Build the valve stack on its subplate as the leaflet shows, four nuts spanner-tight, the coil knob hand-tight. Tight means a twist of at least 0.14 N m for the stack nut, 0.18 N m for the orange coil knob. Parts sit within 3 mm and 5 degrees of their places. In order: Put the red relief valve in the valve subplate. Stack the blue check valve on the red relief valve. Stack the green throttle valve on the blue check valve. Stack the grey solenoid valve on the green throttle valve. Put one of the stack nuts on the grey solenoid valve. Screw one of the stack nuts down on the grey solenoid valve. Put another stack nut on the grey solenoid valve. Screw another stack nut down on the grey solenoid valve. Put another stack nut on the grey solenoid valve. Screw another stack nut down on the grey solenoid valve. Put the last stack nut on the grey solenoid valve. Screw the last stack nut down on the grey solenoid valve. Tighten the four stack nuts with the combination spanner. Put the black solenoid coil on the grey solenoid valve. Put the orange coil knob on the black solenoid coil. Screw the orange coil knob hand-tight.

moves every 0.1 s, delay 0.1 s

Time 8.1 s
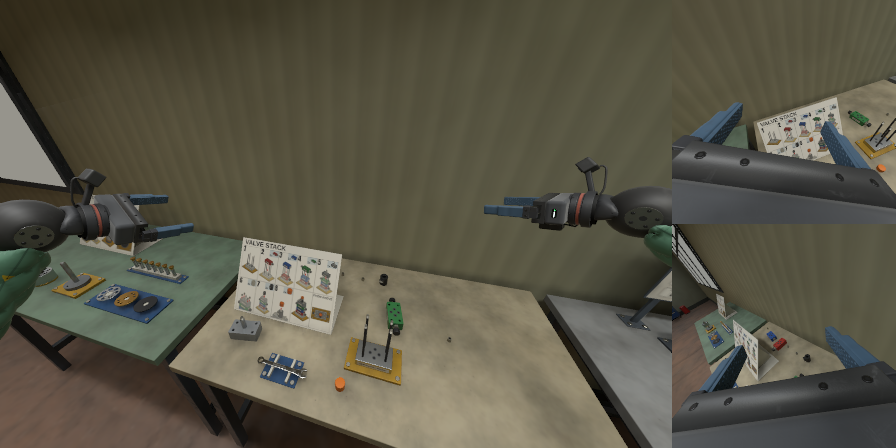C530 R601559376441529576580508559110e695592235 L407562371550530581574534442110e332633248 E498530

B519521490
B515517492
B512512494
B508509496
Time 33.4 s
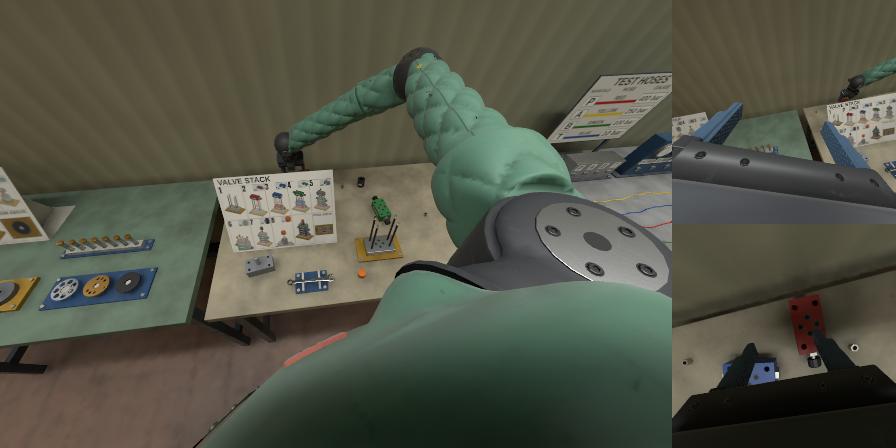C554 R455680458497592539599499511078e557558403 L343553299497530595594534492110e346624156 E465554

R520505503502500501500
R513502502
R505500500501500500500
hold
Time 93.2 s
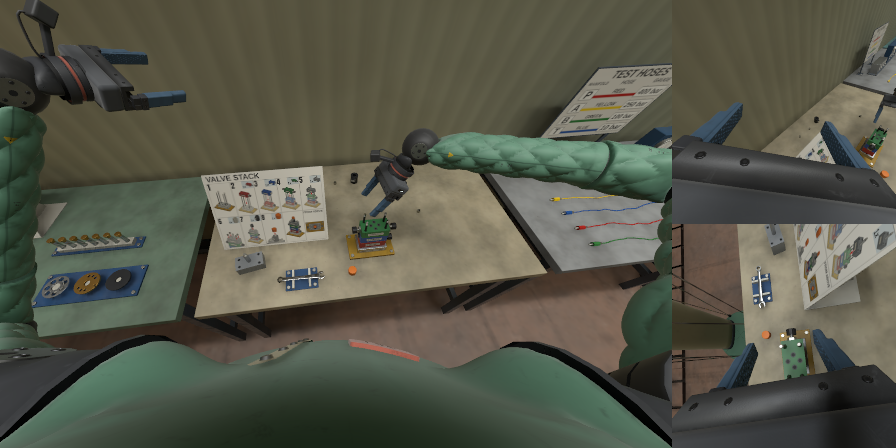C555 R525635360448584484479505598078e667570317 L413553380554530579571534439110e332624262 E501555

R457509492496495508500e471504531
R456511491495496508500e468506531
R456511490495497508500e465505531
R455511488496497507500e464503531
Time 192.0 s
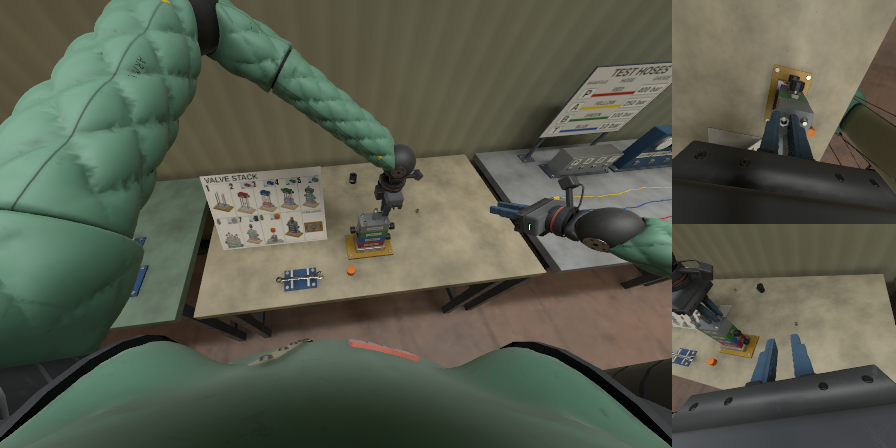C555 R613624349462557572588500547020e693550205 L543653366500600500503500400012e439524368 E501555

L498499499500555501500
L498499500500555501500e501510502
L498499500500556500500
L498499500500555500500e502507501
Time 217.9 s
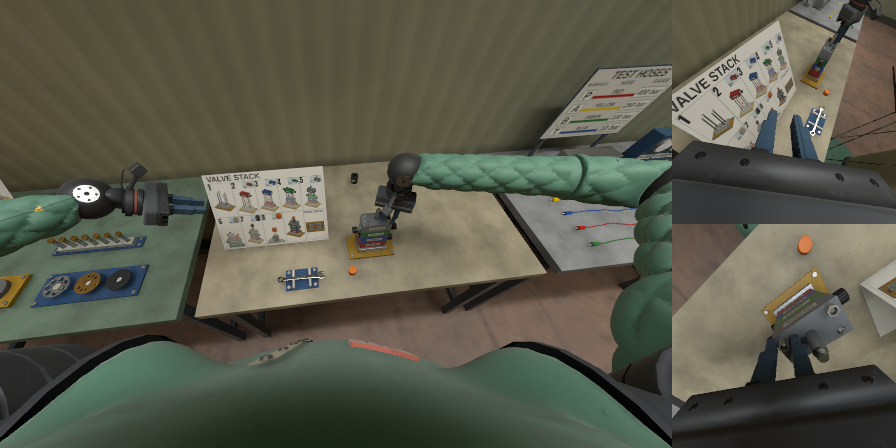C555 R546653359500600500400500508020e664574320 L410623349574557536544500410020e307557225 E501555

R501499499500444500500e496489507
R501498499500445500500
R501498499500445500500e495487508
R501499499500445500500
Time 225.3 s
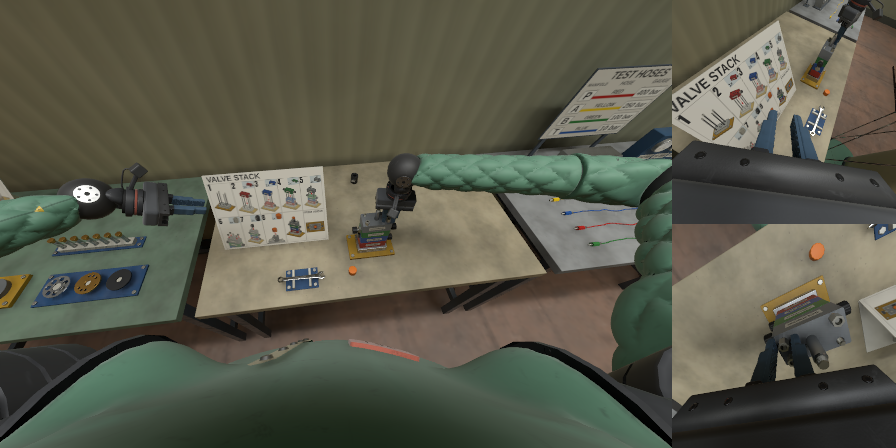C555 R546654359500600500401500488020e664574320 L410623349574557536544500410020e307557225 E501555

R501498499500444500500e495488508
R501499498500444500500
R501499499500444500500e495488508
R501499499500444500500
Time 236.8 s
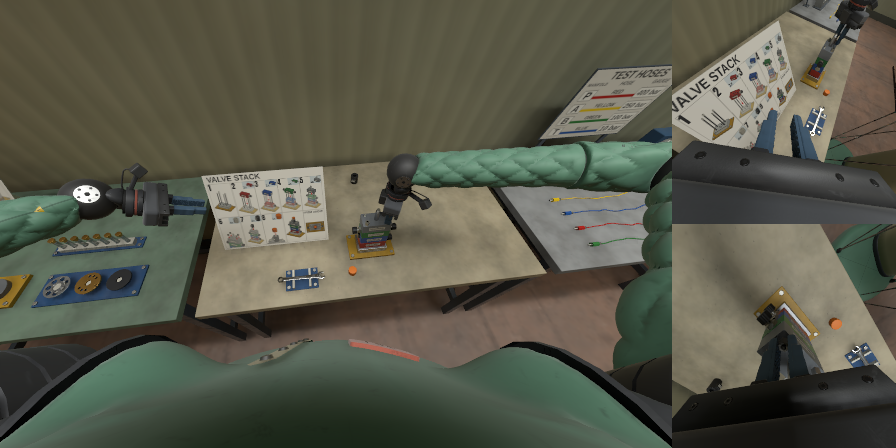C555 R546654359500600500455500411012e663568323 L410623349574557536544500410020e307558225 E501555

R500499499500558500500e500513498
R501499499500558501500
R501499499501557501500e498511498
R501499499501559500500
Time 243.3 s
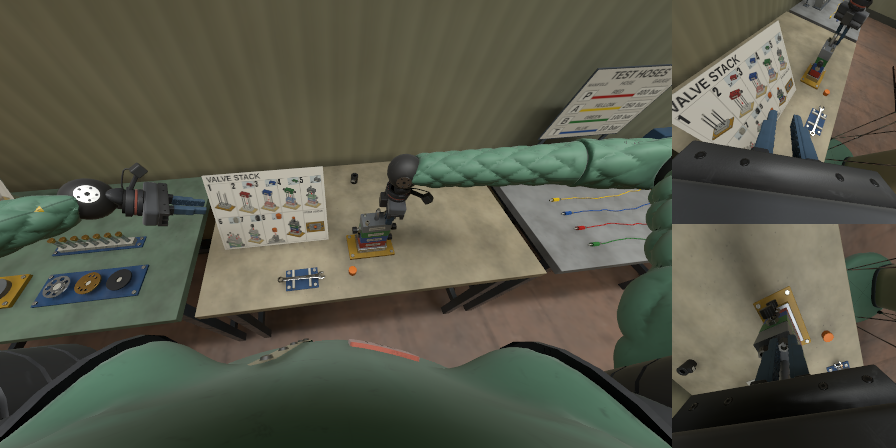C555 R546654359500600500483500401013e663565323 L410623349574557536544500410020e307557225 E501555

R501499499500557500500
R501499499500557500500e499511499
R501499499500558500500
R501499499500556500500
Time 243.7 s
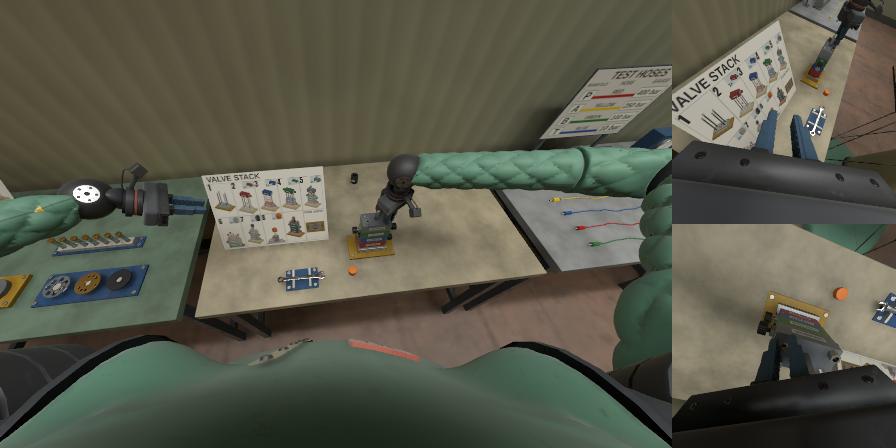C555 R546654359500600500416500446013e664570322 L410623349574557536544500410020e307557225 E501555

R501499499500557500500e499513498
R501499499501556500500
R501499499501557500500
R501499499500556501500e499512497
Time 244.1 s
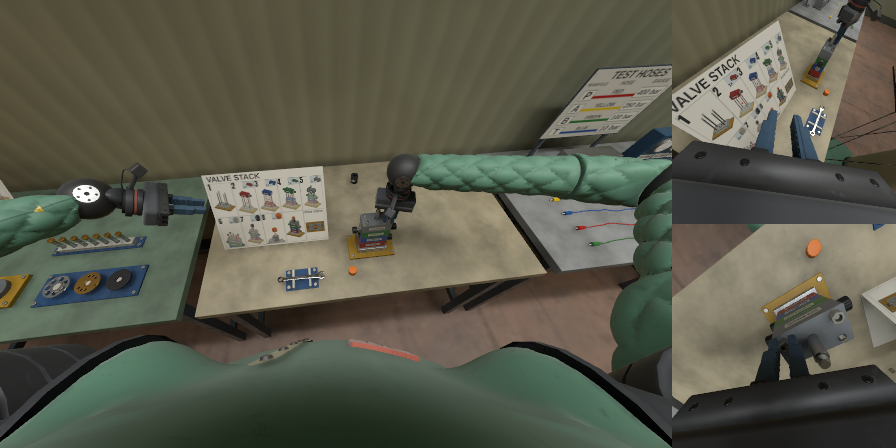C555 R546654359501600500404501526013e664575320 L410623349574557536544500410020e307557225 E501555

R501499499500556501500
R501499499500557500500
R501499499500550500500e497511499
R500499499501532500500
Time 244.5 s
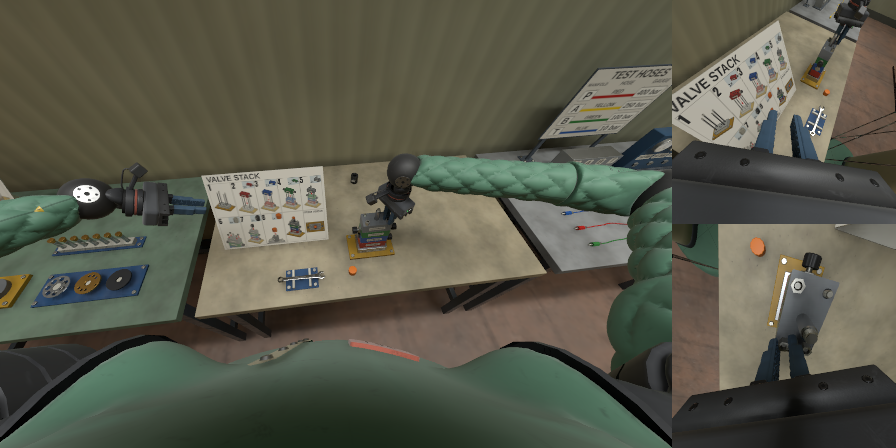C555 R546654359500600500453500588014e664581318 L410623349574557536544500410020e307557225 E501555

R501499499501512500507
R501499499500502500500
hold
hold
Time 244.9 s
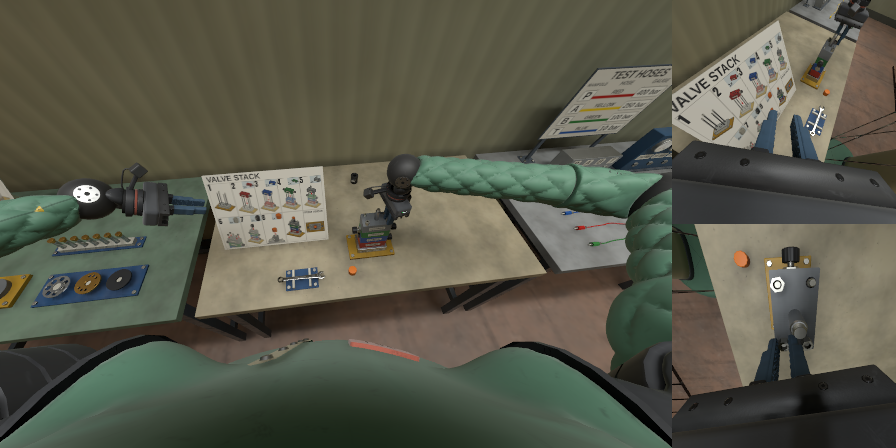C555 R546654359500600500470500595014e664582317 L410623349574557536544500410020e307557225 E501555

hold
R501499499500500500510
R501499499500500500506
hold
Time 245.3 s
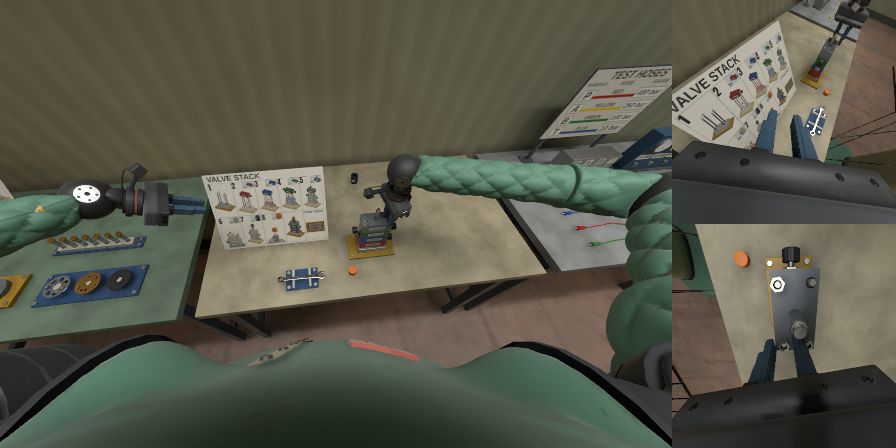C555 R546654359500600500470500595024e664582317 L410623349574557536544500410020e307557225 E501555

hold
hold
hold
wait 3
R501488498 L499499514499502502510
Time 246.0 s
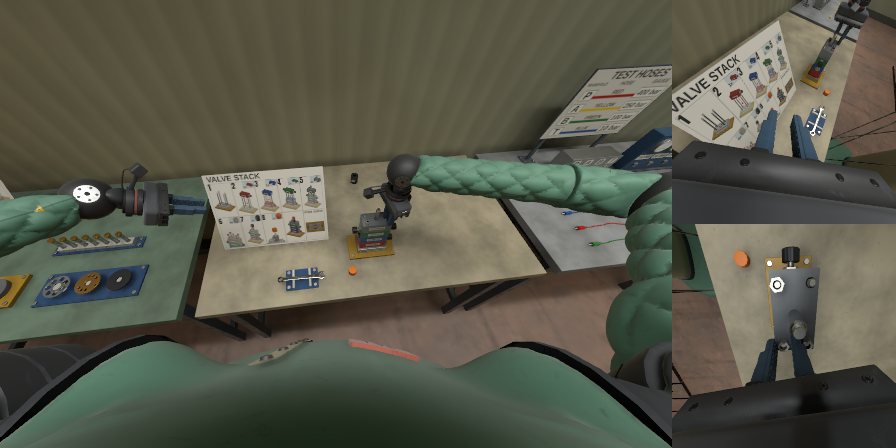C555 R546654359500600500470500595020e664582317 L410623349574557536544500410020e307557225 E501555

R501476498 L496499531498504505500
R502464500500496500500 L494500548497505508500
R503460500500490500500 L494501556496506510500
R509471498500473500500e506481499 L498500558496507510500
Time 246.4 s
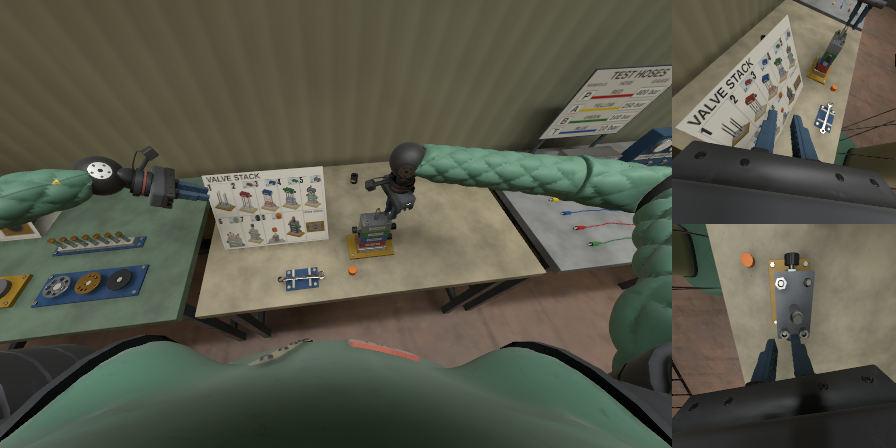C555 R547643359500600500466500594020e665579318 L408624364571564530539500408020e307554240 E501555

R514486495500456500500e509483494 L502499559496508511500e515477582
R517495494500447500500e510486492 L507499559496508512500e520475586
R517497494500446500500e509488492 L513499557497508513500e526475585
R517496494500446500500e508489492 L519499556497508514500e532477585
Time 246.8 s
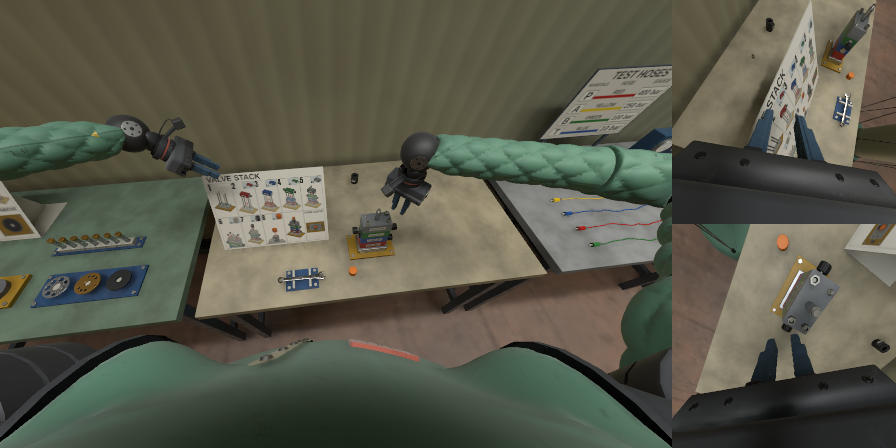C555 R552638357500600501417500556020e670571314 L409625389562576517528499404030e312545271 E501555

R516496495499447500500e508490492 L524499553497509514500e539478583
R516496496499446500500e507491492 L529500551498509515500e545479581
R516496496500446500500e508491491 L531501550499509515500e550481578
R516496495500447500500e507491491 L534503547499509514500e554485573
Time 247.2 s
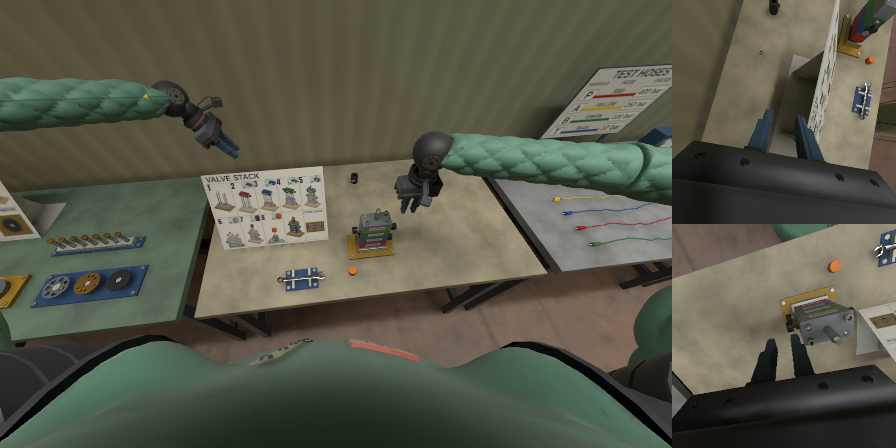C555 R559637355500600500404500471020e675565307 L421626415545589506513500401030e331533310 E501555

R517496494500446500500e508492490 L536507545499509514500e560489572
R519496494499446499500e509492489 L538515540500508514500
R522495494499446499500e509492487 L539523537500508513500
R525494494499447498500e510492485 L539532530501507512500
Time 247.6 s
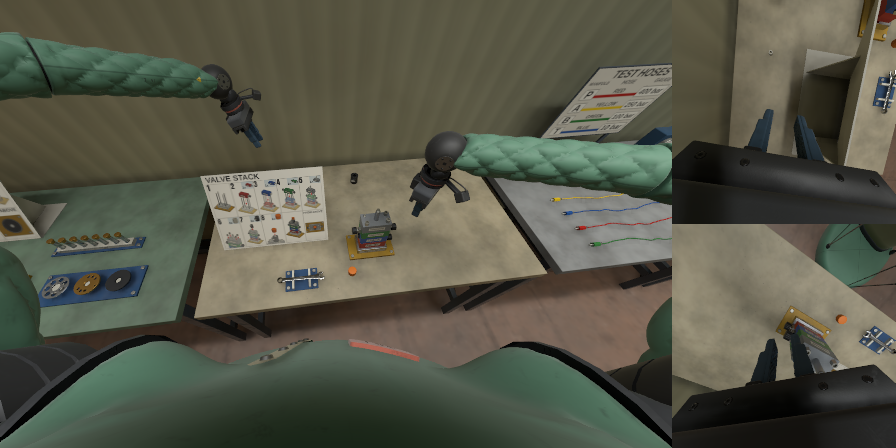C555 R565636354501600500444500417020e678562302 L434630431530595500502499400030e348529330 E501555

R526495493500448497500e510491484 L538539524501506511500
R526494493500449497500e510491483 L536545515501505509500
R525494494500451497500e510493482 L533548509501505507500
R525494494501450497500e509495480 L533552506501504506500
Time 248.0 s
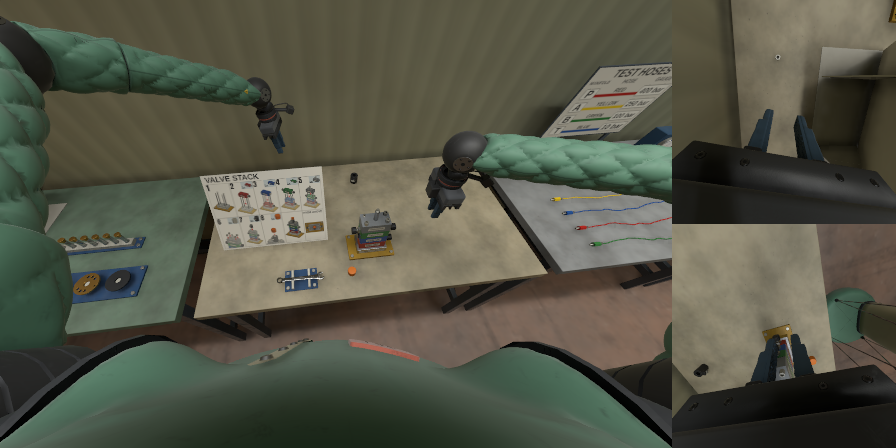C555 R576634351504600501516500401020e682557293 L449647440516599498493499400030e370533348 E501555

R524494495502451497500e509494479 L532552506502504505500
R524494495502452497500e510494476 L531552506502504505500e544548524
R523495495502453498500e510494474 L531552505502504506500e544554519
R522494495502453498500 L530551504501503506500e550550518
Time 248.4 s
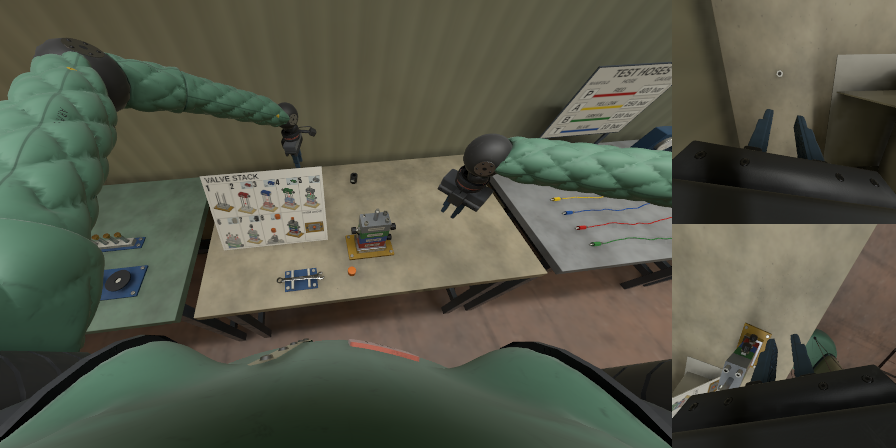C555 R586632349505600507576500435020e688555281 L463669444507600499487500401030e387546359 E501555

R521494495503454498500 L528546505501503505500e552540515
R521495495505456499500 L520533503501502503500e541531510
R522494495508458500500 L513522501501502502500e528527505
R521493496514466501500 L504508500
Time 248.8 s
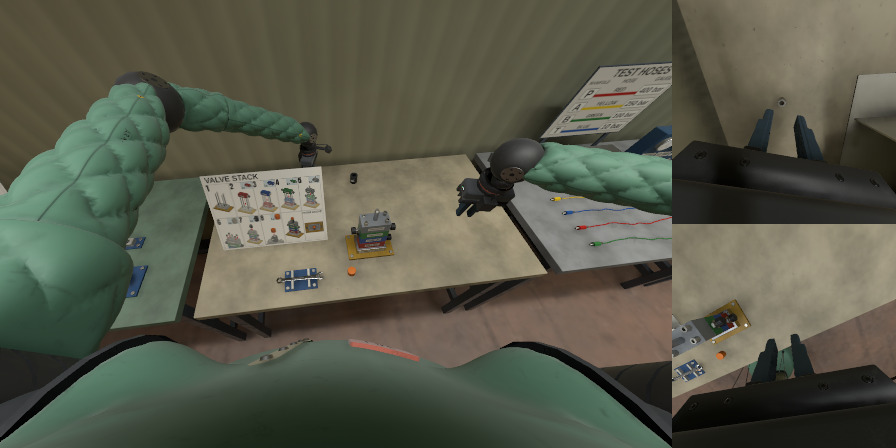C555 R596631348500599515600501496020e692553265 L474687445501600499483499401030e404560364 E501555

R520493497519474502500
R519492499523481505500
R518492500524487507500 L499499499
R517493500525491509500
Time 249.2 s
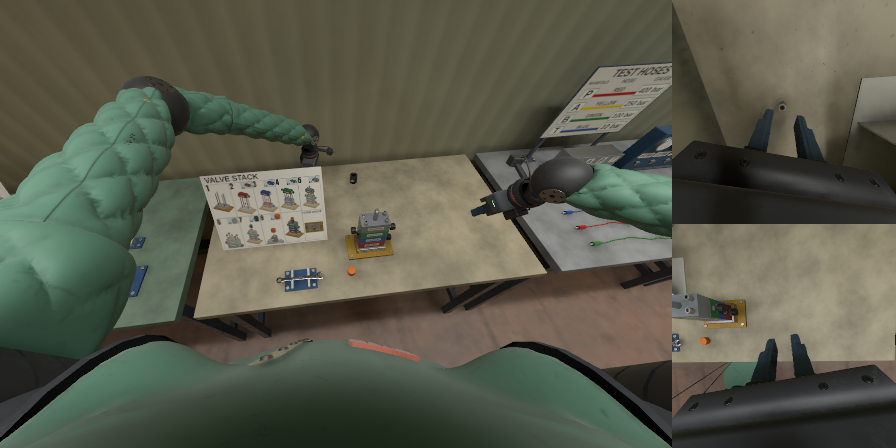C555 R604628348487591540595500532020e697552239 L475688446500600500482500402030e406562365 E501555

R517493501525492510500
R515492500523493510500
R515491499522494510500
R510493498517495508500e497500476
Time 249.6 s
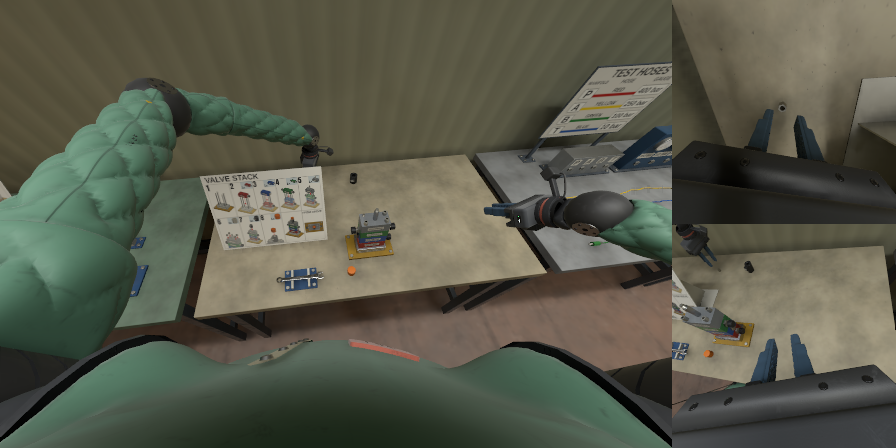C555 R611625349470570565591500542020e695549214 L475689447500600500482500402030e406563365 E501555

R507494498511496506500e499501487
R503497499506498503500
R500498499 L499498500
hold
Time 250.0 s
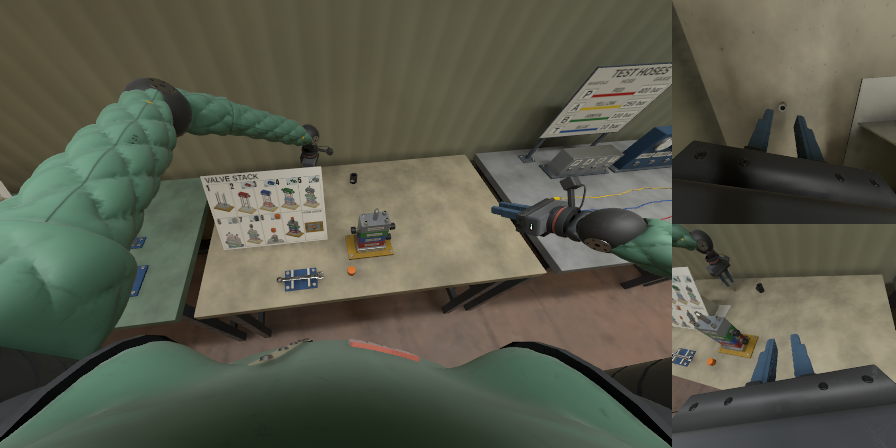C555 R615624349462557573588500547020e694549204 L475689447500600500482500402030e406563366 E501555

hold
hold
hold
R498498498 L498498499
R497498498 L496499499
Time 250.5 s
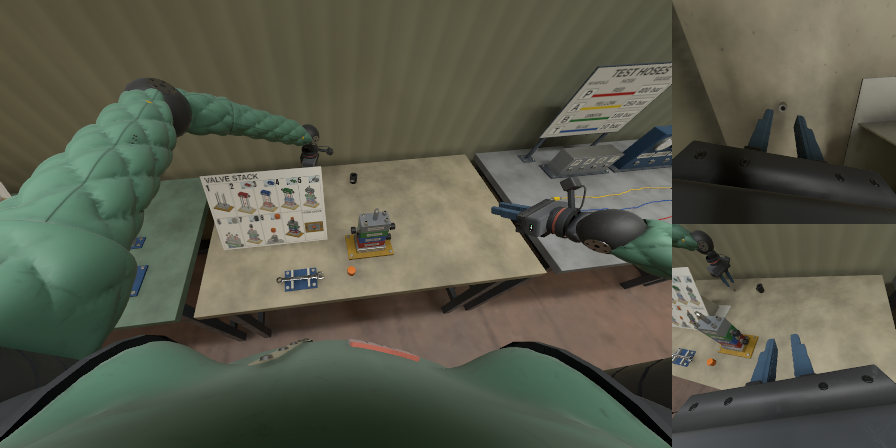C555 R614624348462557573589500547020e694549204 L475689447500600500482500402030e406563365 E501555

hold
hold
hold
L499509499
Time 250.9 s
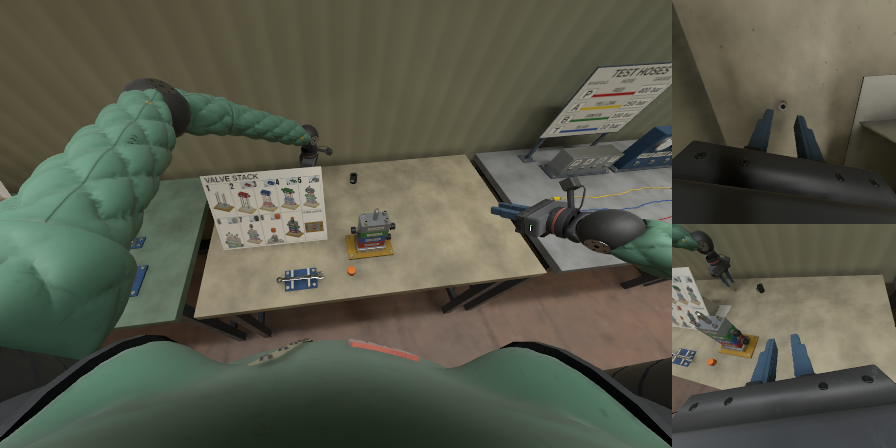C555 R614624348462557573589500547020e694549204 L474689447500600500482500402030e406563365 E501555

L498519498
R498499499 L498522498
L499517499501500500500
L499513499
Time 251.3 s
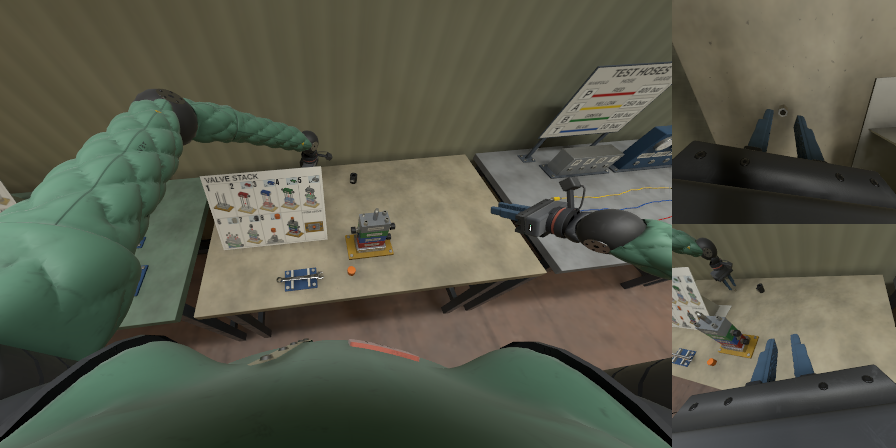C555 R614624348462557573589500546020e694549204 L473696447500600500482500402030e407568365 E501555

L499509498
L499505499
L499501499
hold
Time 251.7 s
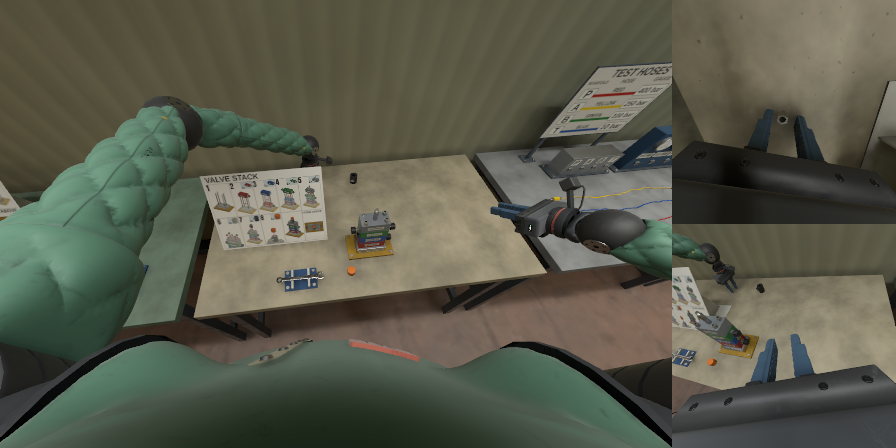C555 R614624348462557573589500546020e694549204 L474700447500600500482500402030e409571365 E501555

hold
L499498499500500500470
hold
hold
hold
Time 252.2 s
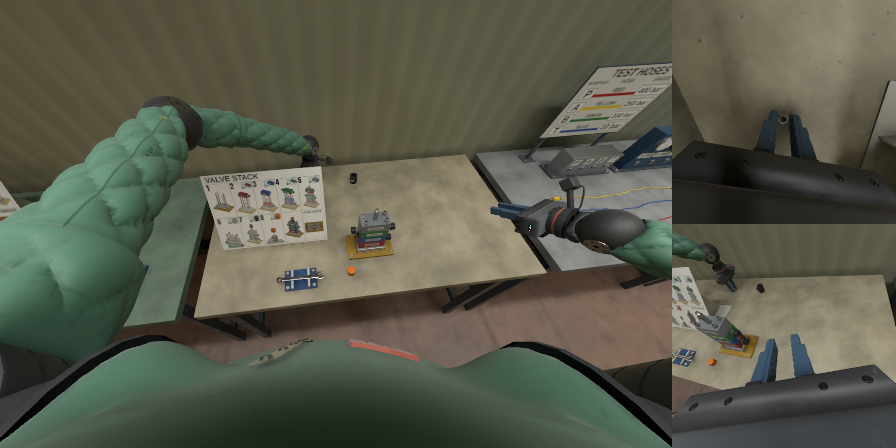C555 R614624348462557573589500546020e694549204 L473700447500600500482500402012e409571365 E501555

hold
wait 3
L500486498500499500500
L501472496500497500500
L504460492500492500500e496474502
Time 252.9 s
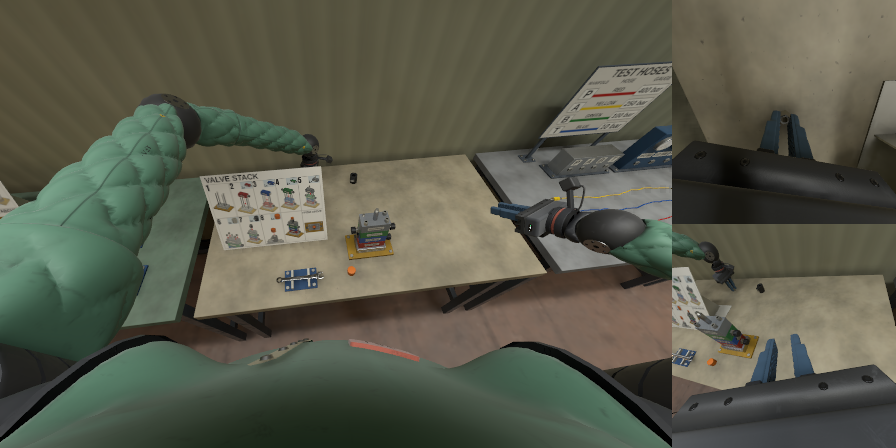C555 R614624348462557573589500547020e694549204 L474697446500600500483500401012e408570365 E501555

L508457484500486500500e496468502
L511451479500479500500e493468501
L513447475499475500500e486474497
L515445474499473500500e487475497
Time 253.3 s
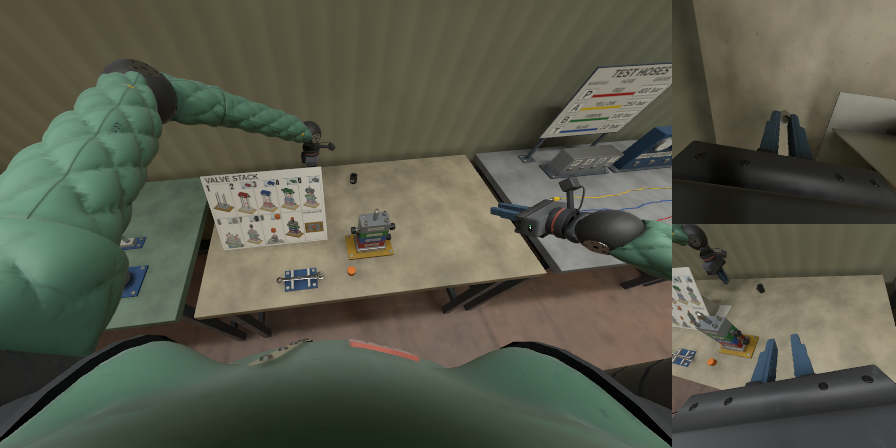C555 R614624348462557573589500547020e694549204 L478679440500600501507501400012e403555365 E501555

L514445474499473500500e492470497
L515444474499472500500e498465498
L515444473499472500500e500462497
L516443473500472500500
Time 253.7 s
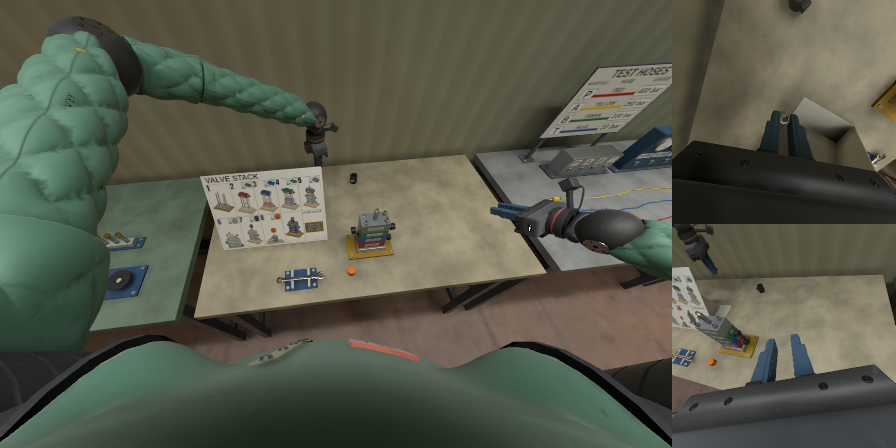C555 R614624348462557573589500547020e694549204 L485656429500600500545500411012e396540363 E501555

L515444473500472500500
L515445473499473500500
L515444473499473500500e506464494
L515445473499471500500e508462493
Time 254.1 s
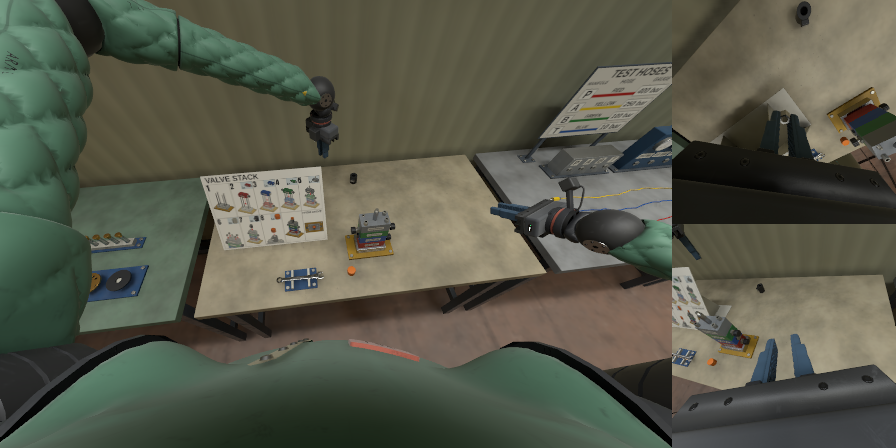C555 R614624348462557573589500547020e694549204 L491633419500600501576501435012e394522360 E501555

L517446471500469500500
L521457465500463500500
L525470458500456500500
L526496456499455500500e528478501
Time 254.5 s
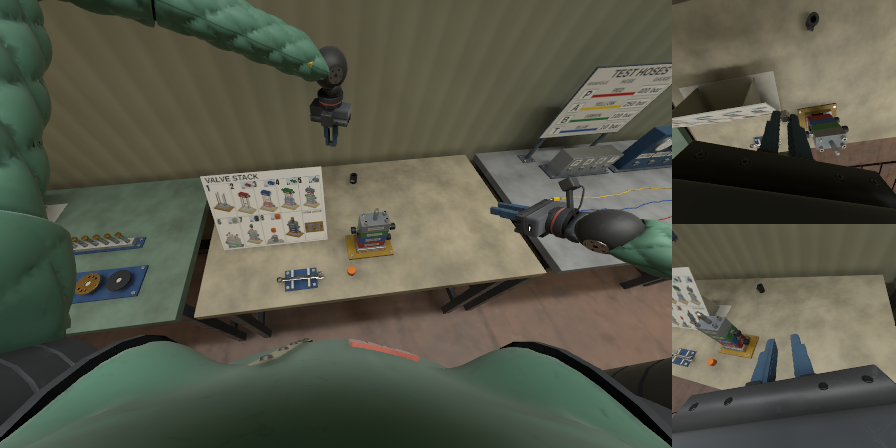C555 R614624348462557573589500547020e694549205 L500613406500600501598500480012e396504355 E501555

L526518457499455499500e535487506
L525533459500456499500
L524536460500457500500
L523537460500457500500
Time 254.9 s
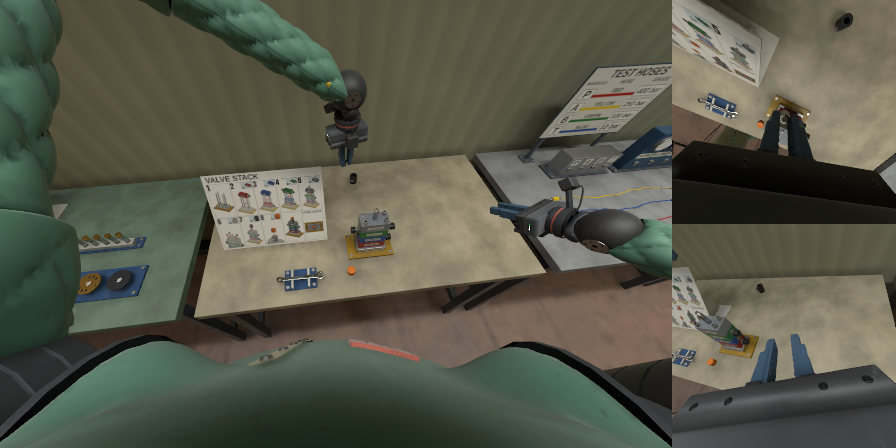C555 R614624349462557573589500546020e693549205 L512624386500600500586500550012e412496357 E501555

L523536459500457500500
L522534460500459499500e552503508
L521532463500461499500e553503506
L517526470500469500500e544505505
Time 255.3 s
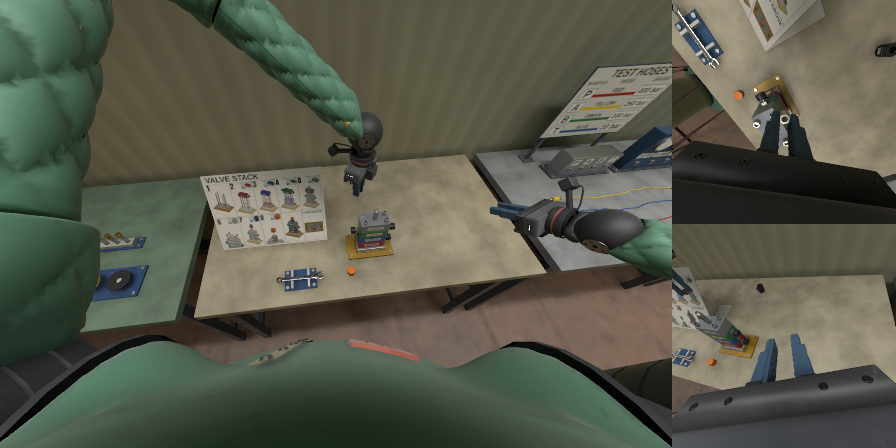C555 R614624348462557573589500546020e693549205 L522639370500600500542500591012e433494359 E501555

L511517480500479500500e530507504
L504508489500489499500
hold
L498499499500499500500
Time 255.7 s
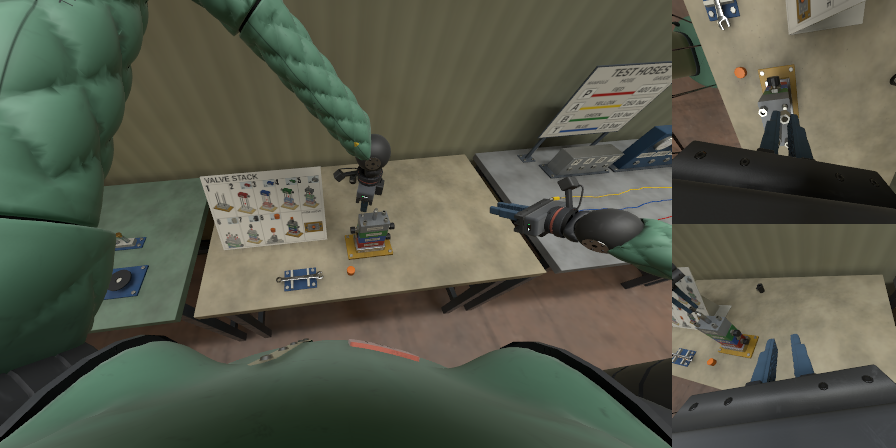C555 R613624349462557573589500547020e693550205 L524644365500600500524500597012e440494359 E501555

hold
hold
hold
hold
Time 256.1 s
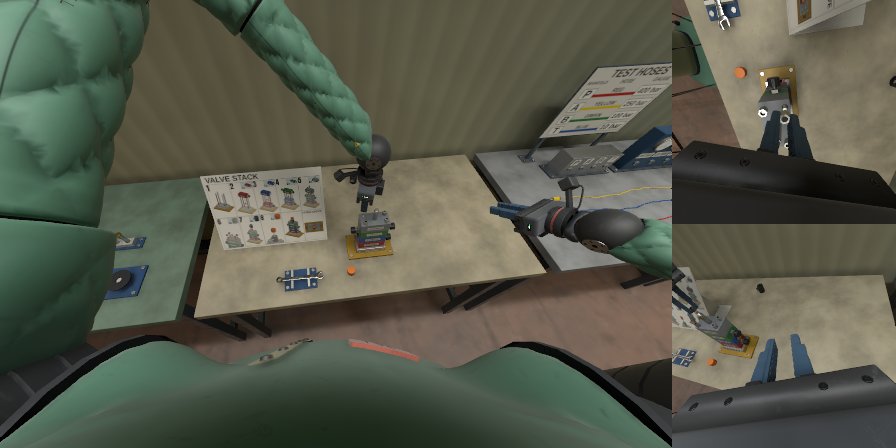C555 R613624349462557573589500547020e693550205 L525644365500600500523500597012e441494359 E501555

hold
hold
R498498499
hold
